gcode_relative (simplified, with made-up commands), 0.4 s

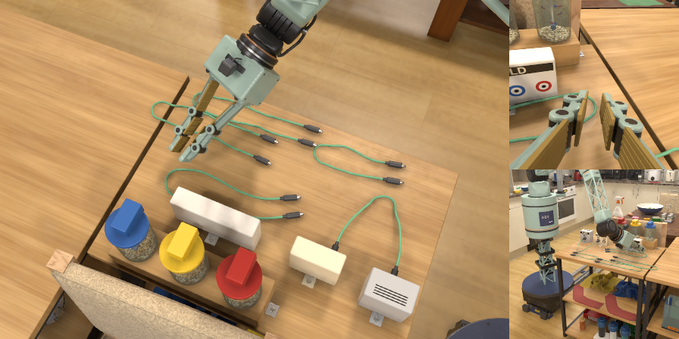R 901 324 820, -3 83 -56, 100 4 0, 20. Base. Camera 381 519 1795, 36 -25 -90, -63 -78 -3

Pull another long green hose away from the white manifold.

G91 G1 X9.2 Y19.8 Z-18.2 A0.2 B-0.1 C14.1 S13.6
